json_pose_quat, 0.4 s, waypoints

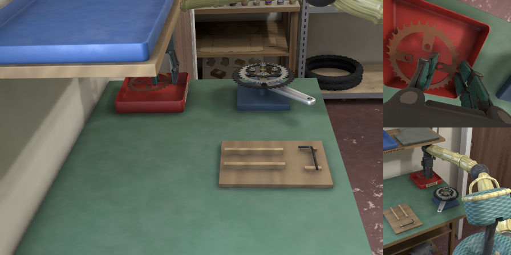R 952 -504 71, -3 1 -100, -97 24 4, 46. Camera 1052 818 667, -11 -86 -51, -99 16 -6
{"arm": {"position": [0.952, -0.504, 0.071], "rotation": [0.011, 0.615, -0.788, -0.014], "gripper": 0.046}}

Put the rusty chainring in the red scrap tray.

{"arm": {"position": [0.953, -0.504, 0.054], "rotation": [0.010, 0.615, -0.788, -0.014], "gripper": 0.039}}
